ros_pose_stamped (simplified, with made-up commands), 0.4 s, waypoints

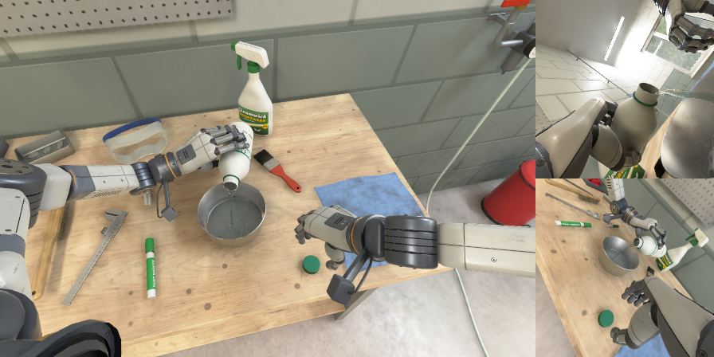R 341 -13 91, -1 0 -100, 55 83 0, 54, tips 15 12 124, 21 82 125, 4 81 125, -12 82 122, -28 84 109. L 522 222 114, 71 -52 -48, -14 56 -82, 60, tips 17 -8 124, 21 -84 125, 4 -83 126, -12 -79 121, -28 -88 110. Camera 112 21 600, 58 17 -80, 28 -96 0
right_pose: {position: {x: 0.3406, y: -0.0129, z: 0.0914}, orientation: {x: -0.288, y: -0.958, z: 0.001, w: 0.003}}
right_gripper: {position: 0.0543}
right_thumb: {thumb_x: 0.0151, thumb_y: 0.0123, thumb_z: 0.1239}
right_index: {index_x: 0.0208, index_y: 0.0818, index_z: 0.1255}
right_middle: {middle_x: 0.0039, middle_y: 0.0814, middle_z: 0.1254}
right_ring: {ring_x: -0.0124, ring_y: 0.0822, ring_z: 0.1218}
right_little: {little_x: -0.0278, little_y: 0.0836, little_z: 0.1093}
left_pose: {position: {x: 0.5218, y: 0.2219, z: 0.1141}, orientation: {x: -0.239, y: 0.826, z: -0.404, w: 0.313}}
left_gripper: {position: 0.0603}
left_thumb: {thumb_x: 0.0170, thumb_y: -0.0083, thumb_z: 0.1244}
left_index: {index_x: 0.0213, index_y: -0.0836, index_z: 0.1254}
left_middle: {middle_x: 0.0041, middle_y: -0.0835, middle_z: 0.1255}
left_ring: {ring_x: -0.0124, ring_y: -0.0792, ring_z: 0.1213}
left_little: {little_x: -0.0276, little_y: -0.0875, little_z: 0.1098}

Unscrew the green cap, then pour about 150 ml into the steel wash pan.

right_pose: {position: {x: 0.3402, y: -0.0127, z: 0.0914}, orientation: {x: -0.288, y: -0.958, z: 0.001, w: 0.003}}
right_gripper: {position: 0.0544}
right_thumb: {thumb_x: 0.0151, thumb_y: 0.0124, thumb_z: 0.1240}
right_index: {index_x: 0.0207, index_y: 0.0816, index_z: 0.1255}
right_middle: {middle_x: 0.0039, middle_y: 0.0812, middle_z: 0.1256}
right_ring: {ring_x: -0.0123, ring_y: 0.0823, ring_z: 0.1218}
right_little: {little_x: -0.0277, little_y: 0.0838, little_z: 0.1092}
left_pose: {position: {x: 0.5199, y: 0.2221, z: 0.1042}, orientation: {x: -0.316, y: 0.852, z: -0.386, w: 0.158}}
left_gripper: {position: 0.0453}
left_thumb: {thumb_x: 0.0172, thumb_y: -0.0447, thumb_z: 0.1166}
left_index: {index_x: 0.0210, index_y: -0.0619, index_z: 0.1223}
left_middle: {middle_x: 0.0041, middle_y: -0.0721, middle_z: 0.1235}
left_ring: {ring_x: -0.0122, ring_y: -0.0751, ring_z: 0.1208}
left_little: {little_x: -0.0276, little_y: -0.0876, little_z: 0.1100}
